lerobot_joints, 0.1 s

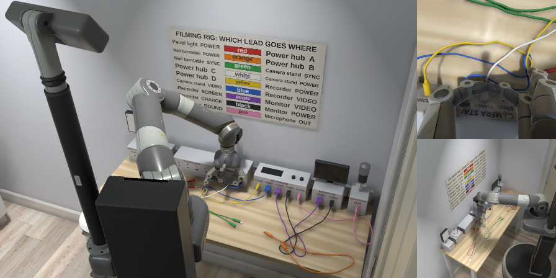R joints -27 74 -50 98 -91 -59 57, 588 -100 43, -4 0 -100, 17 99 0, 0, tips 0 -12 159, 30 95 176, 0 8 161, -30 94 176. Torso joints 858. Base. Camera -809 -318 1312, 79 17 -59, 16 -99 -6
{"j1.pos": -26.6, "j2.pos": 73.7, "j3.pos": -49.8, "j4.pos": 97.7, "j5.pos": -91.3, "j6.pos": -59.0, "j7.pos": 57.4, "grip.pos": 0, "thumb_x.pos": 0.0, "thumb_y.pos": -12.1, "thumb_z.pos": 158.9, "index_x.pos": 30.3, "index_y.pos": 94.8, "index_z.pos": 176.5, "middle_x.pos": 0.0, "middle_y.pos": 8.0, "middle_z.pos": 160.8, "ring_x.pos": -30.3, "ring_y.pos": 94.0, "ring_z.pos": 176.3, "t1.pos": 857.8, "forward.pos": 0.0, "left.pos": 0.0, "turn_left.pos": 0.0}

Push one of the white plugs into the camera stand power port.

{"j1.pos": -27.0, "j2.pos": 73.2, "j3.pos": -49.8, "j4.pos": 98.6, "j5.pos": -90.8, "j6.pos": -58.3, "j7.pos": 56.4, "grip.pos": 0, "thumb_x.pos": 0.0, "thumb_y.pos": -10.2, "thumb_z.pos": 154.9, "index_x.pos": 30.3, "index_y.pos": 108.8, "index_z.pos": 168.5, "middle_x.pos": 0.0, "middle_y.pos": 4.0, "middle_z.pos": 155.8, "ring_x.pos": -30.3, "ring_y.pos": 108.1, "ring_z.pos": 169.3, "t1.pos": 857.8, "forward.pos": 0.0, "left.pos": 0.0, "turn_left.pos": 0.0}
